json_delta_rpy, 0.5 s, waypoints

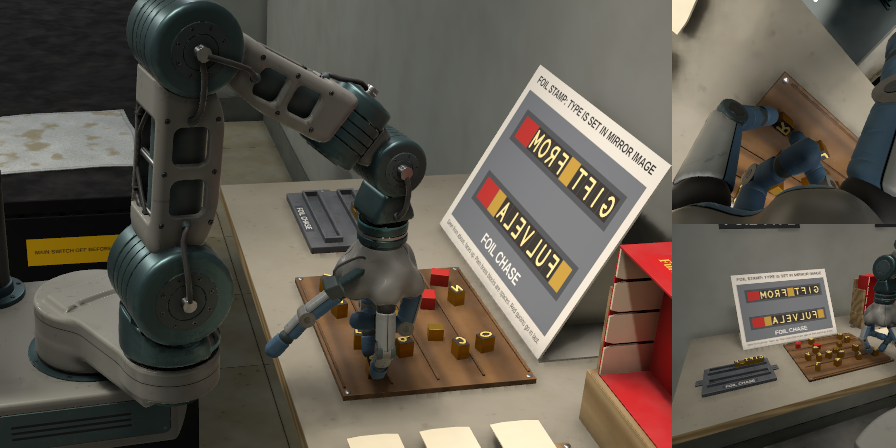R 392 -104 28, 0 0 -100, 13 99 0, 26, tips 0 -22 158, 125 0 137, 0 23 158, 24 0 98. Base. Camera -18 -1222 758, 27 87 -42, 96 -28 5

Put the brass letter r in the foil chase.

{"arm": {"position": {"x": 0.3, "y": -0.1, "z": -1.5}, "rotation": {"roll": 0.0, "pitch": -0.1, "yaw": 0.0}, "grip": 0.09, "thumb": {"thumb_x": 0.0, "thumb_y": 5.0, "thumb_z": 0.0}, "index": {"index_x": 1.5, "index_y": 0.0, "index_z": -1.5}, "middle": {"middle_x": 0.0, "middle_y": -7.0, "middle_z": 0.0}, "ring": {"ring_x": -0.1, "ring_y": 0.0, "ring_z": -0.1}}}
